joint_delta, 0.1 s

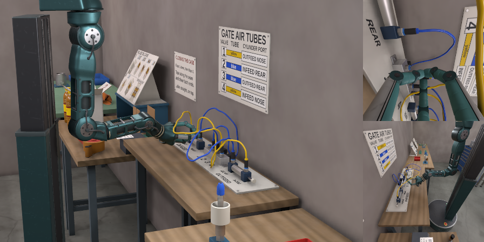R joints -31 -11 107 13 -43 27, 484 217 105, 96 27 -9, 22 -51 83, 4, tips 0 -5 147, 6 4 149, -16 10 153. Torso joints 752. Base. Camera 398 -2044 697, 1 97 -23, 100 -1 -1

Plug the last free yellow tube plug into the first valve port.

R544506470569535368532t500524481i468482467m543475459 B500500500
